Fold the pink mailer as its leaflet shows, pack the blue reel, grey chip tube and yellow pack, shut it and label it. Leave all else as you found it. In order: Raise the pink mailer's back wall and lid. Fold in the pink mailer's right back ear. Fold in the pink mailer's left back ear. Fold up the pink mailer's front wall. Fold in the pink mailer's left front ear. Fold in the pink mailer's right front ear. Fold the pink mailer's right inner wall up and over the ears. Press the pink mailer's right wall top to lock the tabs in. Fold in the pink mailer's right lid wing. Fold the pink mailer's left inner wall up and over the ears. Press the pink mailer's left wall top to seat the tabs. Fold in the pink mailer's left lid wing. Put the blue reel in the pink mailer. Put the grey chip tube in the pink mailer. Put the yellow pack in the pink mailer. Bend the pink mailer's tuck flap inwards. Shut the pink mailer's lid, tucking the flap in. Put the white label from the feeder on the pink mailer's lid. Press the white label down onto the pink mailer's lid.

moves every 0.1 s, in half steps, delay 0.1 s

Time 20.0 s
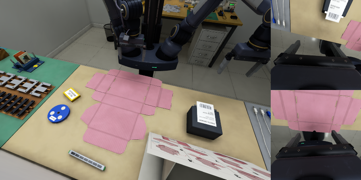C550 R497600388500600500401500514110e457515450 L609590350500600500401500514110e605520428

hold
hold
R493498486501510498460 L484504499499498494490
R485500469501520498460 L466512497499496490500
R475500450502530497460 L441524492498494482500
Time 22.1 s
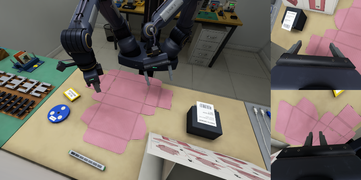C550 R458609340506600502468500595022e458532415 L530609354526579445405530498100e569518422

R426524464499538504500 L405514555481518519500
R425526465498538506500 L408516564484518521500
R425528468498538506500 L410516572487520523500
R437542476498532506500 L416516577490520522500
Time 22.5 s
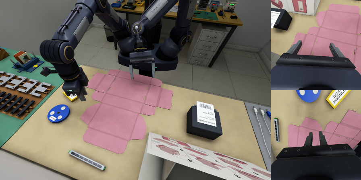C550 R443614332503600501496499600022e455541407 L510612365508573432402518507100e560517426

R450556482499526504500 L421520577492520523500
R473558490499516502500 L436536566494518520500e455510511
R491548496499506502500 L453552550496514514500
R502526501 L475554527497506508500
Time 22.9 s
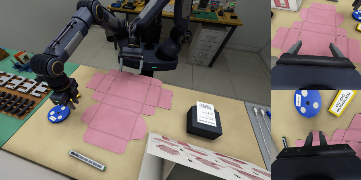C550 R432625328501600500514500599022e452550401 L494617380488568428402503520100e552518431

L492544512
L502524501
R502496501
hold
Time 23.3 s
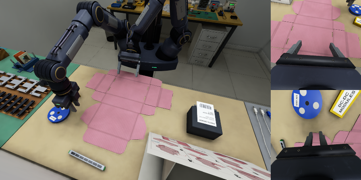C550 R432628327500600500515500599022e452550401 L490626384483567427403500522100e543522431

hold
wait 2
R503496502 L503496502
R505494503
hold
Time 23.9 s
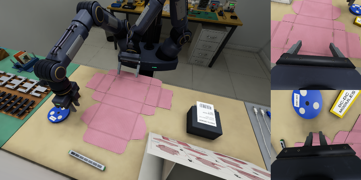C550 R432628327500600500514500599022e452550401 L490626384483567427403500522100e543522430

hold
hold
R501508503 L502514501500502500500
R501520503 L501528498
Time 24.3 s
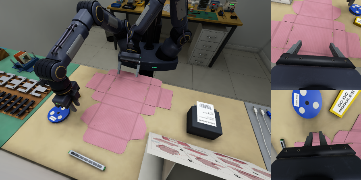C550 R432628328500600500514500599022e453550401 L491626384483567427403500523100e544522431

R501530503 L502542494
R502534501 L500546493
R502536501 L500542493
R502536501 L500536493
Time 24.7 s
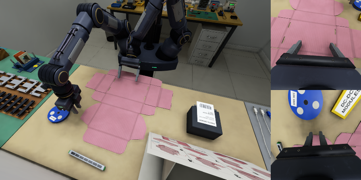C550 R432634328500600500514500599022e452552400 L490635382483567428403500523100e537526428

R502530501 L500528493
R502524501 L499524494
R506514499 L502524497
R511506498 L504524501
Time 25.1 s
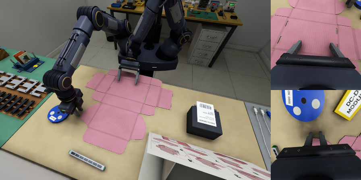C550 R432640328500600500514500599022e452554399 L489638381482565426403500523100e533529426

R514500497
R514500497498500499500
R511498498493500500500
R511498498484500502500
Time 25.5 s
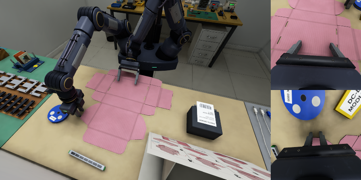C550 R433641327500600499514501599022e452555398 L489638380482564426403500523100e533529426

R510496499480502501500
R510496499480502501500
R510498499487510501500
R512500500494516501500
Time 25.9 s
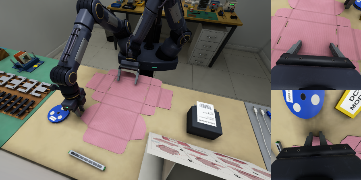C550 R434640327498599487515513598022e452548402 L489638380482564425403500523100e533529426

R512500500500522500500
R512500500500524500500
R512500500499528497500
R511500502498530496500
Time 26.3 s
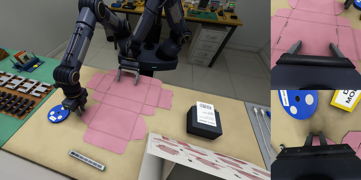C550 R434640327495599487530514594022e455547403 L489638380482564425403500523100e533529426

R510500499494520484500
R511498498488504471500
R511498498484496463500
R513496499485494461500
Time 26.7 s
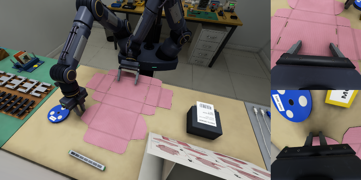C550 R435640327506598482541514590022e452546404 L489638380482564426403500523100e533529426

R514498497487494461500
R512498496489492462500
R512498496492490461500
R515498495495488461500
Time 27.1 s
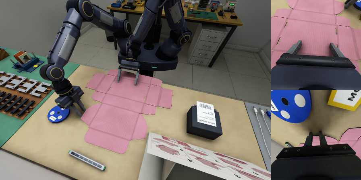C550 R436639327531592475540511591022e440549408 L489638380482564426403500523100e533529426

R518498495496486462500
R520498494498486463500
R523496494500488467500
R526496493500490474500
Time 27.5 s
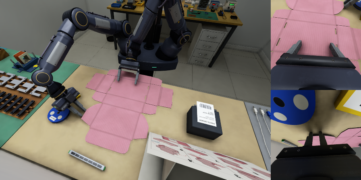C550 R437639326555580478533503594022e431560407 L489638380482564425403500523100e533529426

R517498497498494484500
R506498499
hold
hold
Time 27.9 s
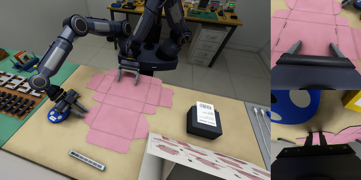C550 R440639325564574480530501595022e429566405 L489638380482564426403500523100e533529426

R497498501504500512500
R492500502508498524500
R487500501510496533500
R486500503510496535500
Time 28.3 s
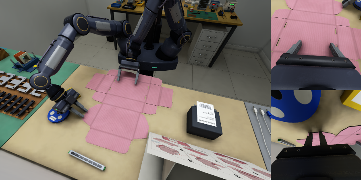C550 R439639326556581483529500596022e431564405 L489638380482564426403500523100e533529426

R486498503509496537500
R486496503509494537500
R487494501508492536500
R489494502508490536500
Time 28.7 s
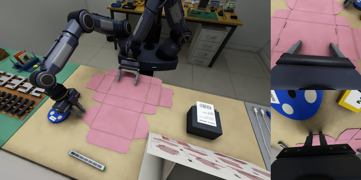C550 R436639326534594491525500597022e439559402 L489638380482564426403500523100e533529426

R491494503506488535500
R493494503507486533500
R493492503507486533500
R494492501506486530500
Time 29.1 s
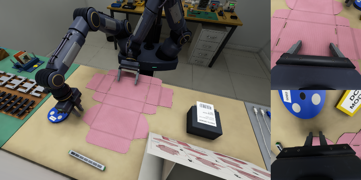C550 R434638326511599497516501599022e447556400 L489638380482564426403500523100e533529426

R497492501
R497496501500496507500
hold
R502500501
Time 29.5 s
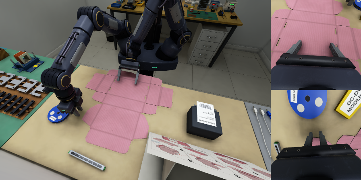C550 R433637326500600500511500599022e452554398 L489638380482564426403500523100e533529426

hold
R504506501
R507514500
R509518501
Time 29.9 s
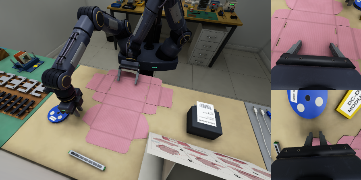C550 R433638326500600499511501599022e452554398 L489638380482564426403500523100e533529426

R509516501500502500500
R510510499
R514504497
R517500497
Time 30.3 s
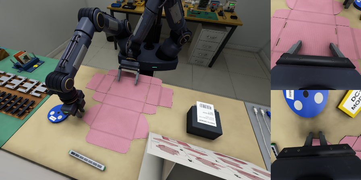C550 R435641326500600500512500599022e453555398 L489638380482564426403500523100e533529426

R517500497
R512500496493500500500e496488509
R511498498484500502500
R511498498480500501500
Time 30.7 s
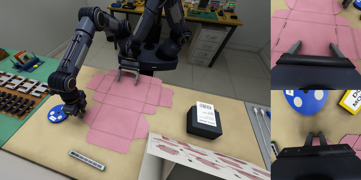C550 R436640325499600497512503599022e453555398 L489638380482564426403500523100e533529426

R511498498481500500500
R513498499487508498500
R516500498494516498500
R517500499498520499500
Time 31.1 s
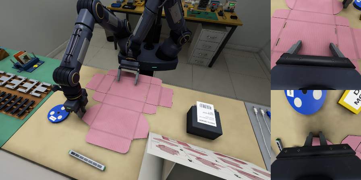C550 R436640325497599486516514598022e453548402 L489638380482564426403500523100e533529426

R517500499500522500500
R513502502499526497500
R508502503499530494500
R509500501494520484500
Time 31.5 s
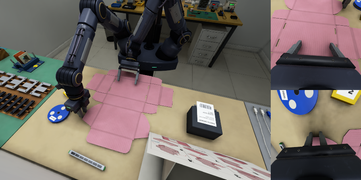C550 R437640326495599487532514594022e456547402 L489638380482564426403500523100e533529426

R510498499490506472500
R513498499486496462500
R513498499485494461500
R513498499487494461500
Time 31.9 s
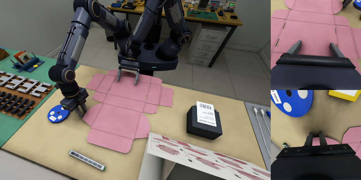C550 R438639326513597480538514591021e449547405 L489638380482564426403500523100e533529426

R514498497490492460500
R514498497493490460500
R516498498495488461500
R519498496499486461500
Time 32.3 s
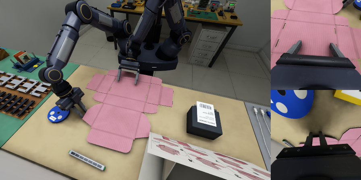C550 R439639325539589476536510593022e437552408 L489638380482564426403500523100e533529426

R520498494501484462500
R525498495500486467500
R525498495501490472500
R522498495501494484500
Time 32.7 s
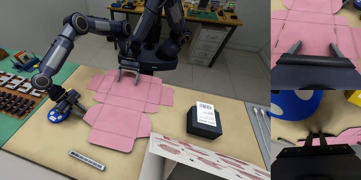C550 R441639324560578481528502596022e430564405 L489638380482564426403500523100e533529426

R513498499500498493500
hold
hold
R521496511498498492478
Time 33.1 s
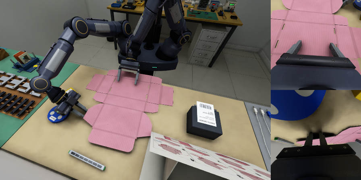C550 R443639324564575482527500596022e430568404 L489638380482564426403500523100e533529426

R535494523495494482500
R546492532494492472500
R546492535494490470500
R541488532490488467500
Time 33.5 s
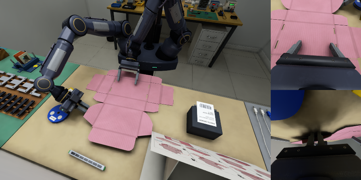C550 R449638329574565482523500597004e427567407 L489638380482564426403500523100e533529426

R536484528487484468500
R533482526483478475500
R529476521475472484500
R524472518472470489500
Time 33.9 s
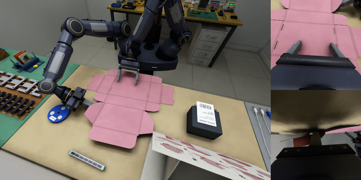C550 R455635334586548486512507599000e422571409 L489638380482564426403500523100e533529426

R521472519473470490500
R523474520472470491500
R521476519469472492500
R523478520468472494500
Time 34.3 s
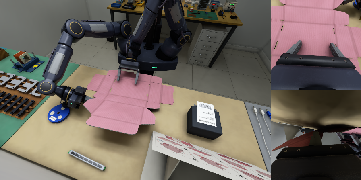C550 R458631337591541495493526596000e422573409 L489638380482564426403500523100e533529426

R522478521468474494500
R524478523467474495500
R522480521467476495500
R524482523467474495500
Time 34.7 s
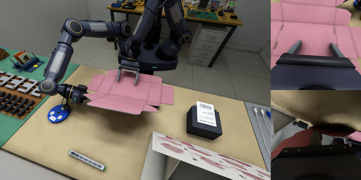C550 R462627340592538502478547585000e421573409 L489638380482564426403500523100e533529426

R525484524467474495500
R522486524468476498500
R521488526468476498500
R517490528465476499500e490492515
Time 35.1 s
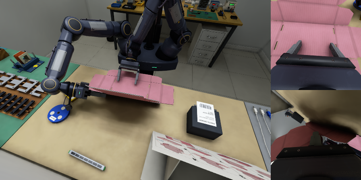C550 R466624345592538509466566567000e421571410 L489638380482564426403500523100e533529426

R515494529465478499500
R514498530466480501500
R512498529466480504500
R512504529467480507500
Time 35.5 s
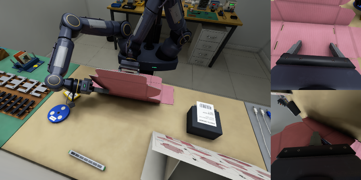C550 R469623350590541513458579544000e419569413 L489638380482564426403500523100e533529426

R513506532467482510500
R514510538469488515500
R513512542473496523500
R510520547480508530500
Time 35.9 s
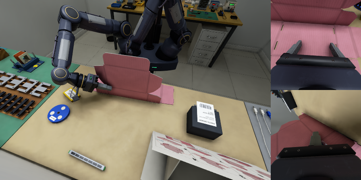C550 R471624356585551512448583520000e418562418 L489638380482564426403500523100e533529426

R510518550485516531500
R507520548489518528500
R507518540490516522500
R505512525496510514500
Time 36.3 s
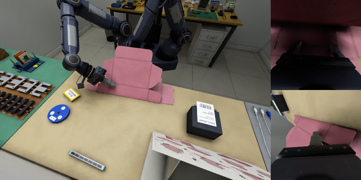C550 R473628365574567497434573518000e419548430 L489638380482564426403500523100e533529426

R503504514498504506500
hold
hold
hold
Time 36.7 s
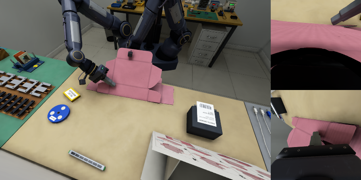C550 R473629366571570493432571518000e421543434 L489638380482564426403500523100e533529426

hold
hold
R494498494505492492500
R487496480506484483500
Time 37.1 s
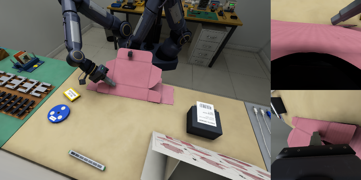C550 R473629366571570493432571518000e421543434 L489638380482564426403500523100e533529426

R478496464506478476500
R473496456507478471500
R460508455504482472500
R447522461499490476500
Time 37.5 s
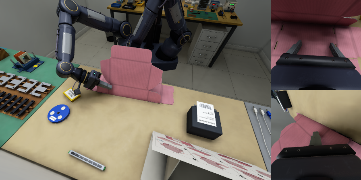C550 R469627359583556507444582512000e417556425 L489638380482564426403500523100e533529426

R436528477495500482500
R436526496493508488500
R444514516492516502500
R464500529490520512500
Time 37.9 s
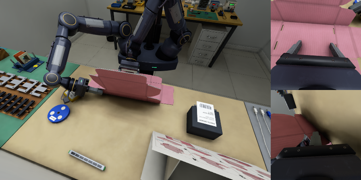C550 R456633355589546505453588510000e413570421 L489638380482564426403500523100e533529426

R490484534489524521500
R511478534488526526500
R531476530486526529500
R543478526486524529500
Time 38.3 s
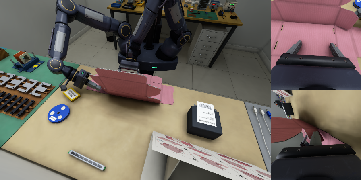C550 R455630361580559486442581512000e411557434 L489638380482564426403500523100e533529426

R550486518488522530500
R553492513488520533500
R556502503487518535500
R553510492489516536500
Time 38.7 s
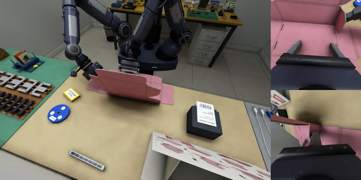C550 R464628365561572469428568515000e419540444 L489638380482564426403500523100e533529426

R548518481490514537500
R544520473492510538500
R535522468494508534500
R525520469496504531500
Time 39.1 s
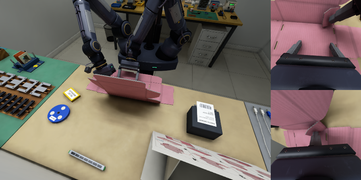C550 R474632361538583459414548518000e431530440 L489638380482564426403500523100e533529426

R511514479500502519500
R505504492
hold
hold
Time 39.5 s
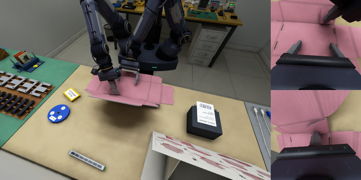C550 R476634357528586458410539519000e442527433 L489638380482564426403500523100e533529426

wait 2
R500502500
R501502498
R501502498
hold
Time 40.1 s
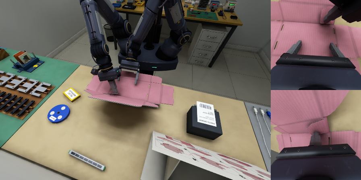C550 R476634357528586458410539519000e442527433 L489638380482564426403500523100e533529426

hold
R495484508
R491466518499500502535 L506522506
R491438528499496502500 L508512517
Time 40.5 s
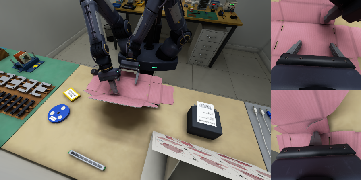C550 R475633358528586458410539519000e442527434 L489638380482564426403500523100e533529426

R504424531501492503500 L514498526508500498460
R534434522501482506500 L534472517514500497460
R562462507502472511500 L555446500517500497460
R563486498501466513500 L572432480521500497500
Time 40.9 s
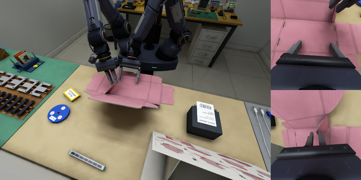C550 R476620363529587460408537513024e444521446 L492636384483568429403500523100e538526427

R549498498501464513500 L580430469524498496460
R528508501501464513500 L580432461527498496460
R515510503503464514500 L578436458527500496460
R509512504503462514500 L577446445525500495460
